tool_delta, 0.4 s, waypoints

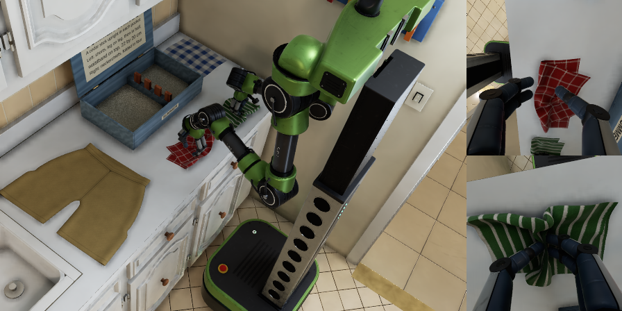R 259 1524 1517, -2 100 -1, -62 -2 -79, 1, tips 0 -8 142, 12 10 145, -12 10 145. L 63 1442 1207, 2 100 -2, -80 3 59, 34, tips 0 26 146, 12 -25 147, -12 -25 147. Base. Camera 1539, 12 77 63, 99 -15 0

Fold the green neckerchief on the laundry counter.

R501499493500500500499t500518490i500485493m500483493 L500500500500500500501t500500500i500499500m500499500
